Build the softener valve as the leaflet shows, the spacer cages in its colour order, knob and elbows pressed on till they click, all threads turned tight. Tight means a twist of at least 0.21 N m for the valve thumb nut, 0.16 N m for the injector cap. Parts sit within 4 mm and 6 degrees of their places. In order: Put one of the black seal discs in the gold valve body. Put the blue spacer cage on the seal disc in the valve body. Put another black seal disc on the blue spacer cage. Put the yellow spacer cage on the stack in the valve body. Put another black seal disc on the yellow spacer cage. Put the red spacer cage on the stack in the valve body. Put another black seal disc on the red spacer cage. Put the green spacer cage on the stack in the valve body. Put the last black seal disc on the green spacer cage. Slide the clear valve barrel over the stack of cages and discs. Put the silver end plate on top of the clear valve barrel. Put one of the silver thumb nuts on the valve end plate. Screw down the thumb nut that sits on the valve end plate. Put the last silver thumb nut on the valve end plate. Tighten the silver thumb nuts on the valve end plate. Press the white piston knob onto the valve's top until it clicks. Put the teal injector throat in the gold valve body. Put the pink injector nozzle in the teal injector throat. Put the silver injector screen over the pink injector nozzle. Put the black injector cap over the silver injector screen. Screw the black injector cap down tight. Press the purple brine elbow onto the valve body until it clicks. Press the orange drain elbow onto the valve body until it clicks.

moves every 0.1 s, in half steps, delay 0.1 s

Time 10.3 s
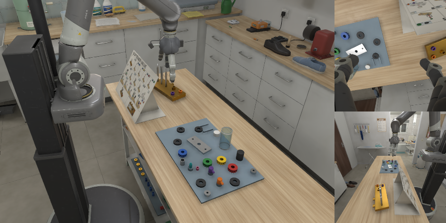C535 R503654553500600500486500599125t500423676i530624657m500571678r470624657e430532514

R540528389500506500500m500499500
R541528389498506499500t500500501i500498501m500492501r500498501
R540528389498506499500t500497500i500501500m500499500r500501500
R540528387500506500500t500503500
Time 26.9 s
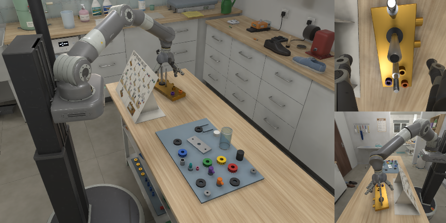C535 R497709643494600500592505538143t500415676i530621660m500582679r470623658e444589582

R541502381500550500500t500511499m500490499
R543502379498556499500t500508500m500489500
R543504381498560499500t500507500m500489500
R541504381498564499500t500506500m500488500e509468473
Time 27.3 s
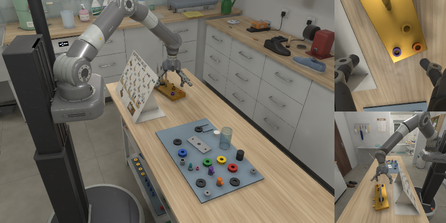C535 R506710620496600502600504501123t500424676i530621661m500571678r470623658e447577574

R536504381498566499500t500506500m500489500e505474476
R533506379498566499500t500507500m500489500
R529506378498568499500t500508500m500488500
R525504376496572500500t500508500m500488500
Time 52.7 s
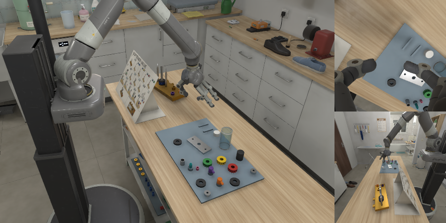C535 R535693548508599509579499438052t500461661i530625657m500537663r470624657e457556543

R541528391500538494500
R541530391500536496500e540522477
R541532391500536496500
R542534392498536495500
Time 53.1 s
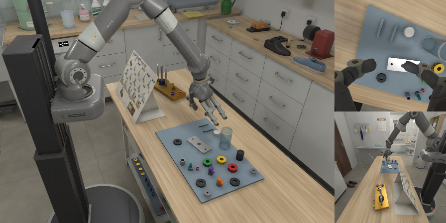C535 R543699527512599506561497421052t500461661i530625657m500537663r470624657e467561537

R541536391498534495500
R539538395498530495500
R541540396498528495500
R539542395500528496500
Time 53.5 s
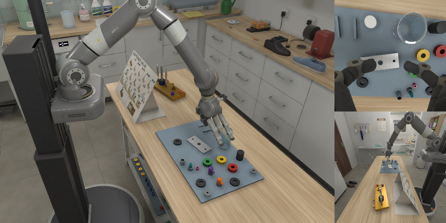C535 R552708503516599501540495408052t500461661i530625657m500537663r470624657e477569529

R538548399499524497500
R535552406497520497500
R526552433497516497500
R517546459499510497500
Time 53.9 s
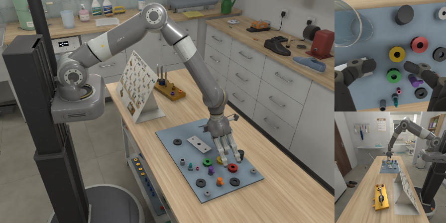C535 R560719483517598498524494403052t500461661i530625657m500537663r470624657e487581520

R507526483
hold
hold
hold
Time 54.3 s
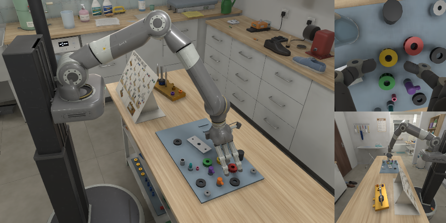C535 R561723481518598498523493403052t500461661i530625657m500537663r470624657e489584518

R502500501
R502512501
R502532501
R502546501
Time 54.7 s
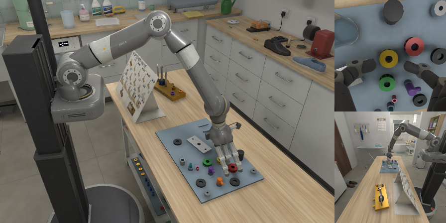C535 R561726481518598497523493403052t500461661i530625657m500537663r470624657e490587518

R503544499
R500530500
hold
hold
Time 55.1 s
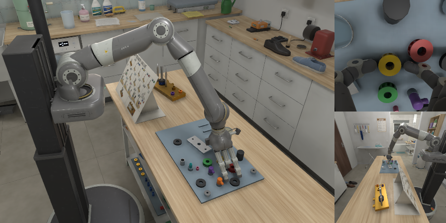C535 R562732481518598498523494403051t500462660i530625657m500537663r470624657e492591517

Rt500504498m500495497
hold
R499506497498500499500
Rt500502500m500496499
Rt500502500m500495500
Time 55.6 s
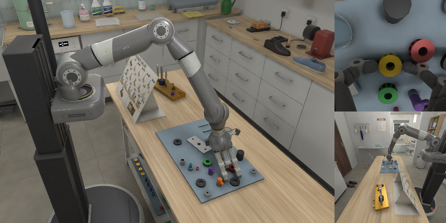C535 R561733481518598498523493403042t500466657i530625657m500532660r470624657e492591517

R500500500m500495500
Rt500496502m500495500
Rt500507499i500497502m500493497r500498502
Rt500512496i500493506m500485493r500493506
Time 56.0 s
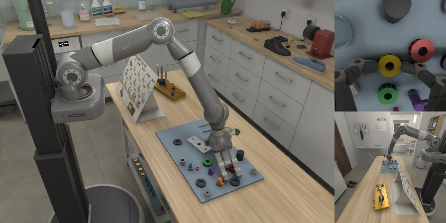C535 R561733481518598497523493403039t500466658i530625657m500528660r470624657e492591517

Rt500518493i500493506m500479489
R500498500i500492506r500492506
R500494500t500514495i500492506m500480491r500492506
R500488500t500510496i500492506m500486494r500492506
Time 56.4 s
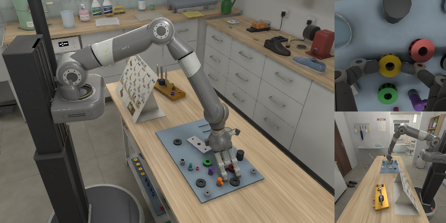C535 R561732481518598497523493403035t500469657i530616664m500527659r470616664e492591517

R500484500t500507498i500492505m500490497r500492505
R500478500i500492505r500492505e494488510
R500470500i500492505m500490496r500492505e491484511
R499474502i500492505r500492505
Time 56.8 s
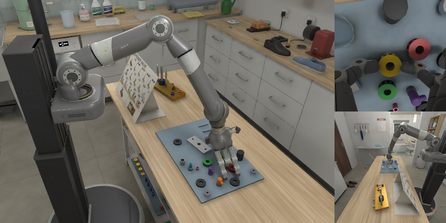C535 R561728481518598497523493403036t500469658i530606670m500528660r470607670e491587519

R501486498i500492504r500492505
R500498500
Ri500496502r500497501
Ri500496502
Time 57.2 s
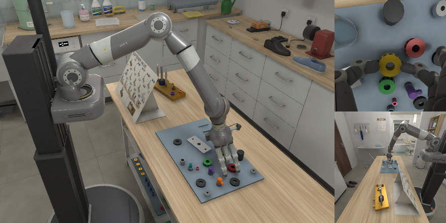C535 R562726481518598497523493403036t500469658i530598675m500528660r470598675e490586519

hold
R500494500r500497501
R498468504500498500500
R495436513500494500500
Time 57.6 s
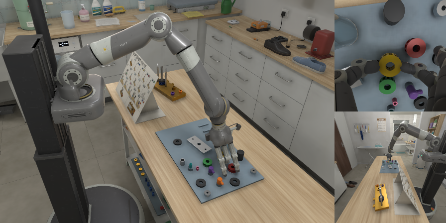C535 R561724481518598497523493403036t500469658i530595677m500528660r470596676e489584519

R485412535500488500500t500508497m500488495
R476404557500482500500
R469416580500476500500t500510496m500486494
R462436597499472502500t500511496m500484493
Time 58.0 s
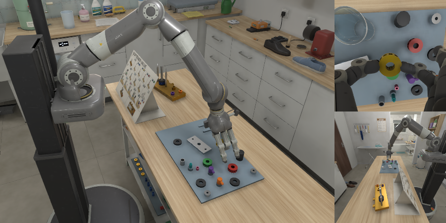C535 R558705491520598499533493406035t500469658i530594677m500528660r470595676e478568525

R459454609499470502500t500512495m500481492
R457468614501466503500t500514494m500479490
R454480615501464503500t500515493m500477489
R454486615499462502500
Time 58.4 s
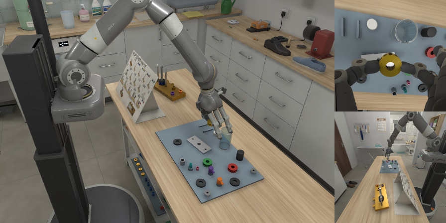C535 R548696515519598504555493417035t500470658i530594677m500528660r470595676e466558532

R454490617499462502500e459480535
R456492618501460503500e465484533
R454494617501458503500
R454496615500458500500
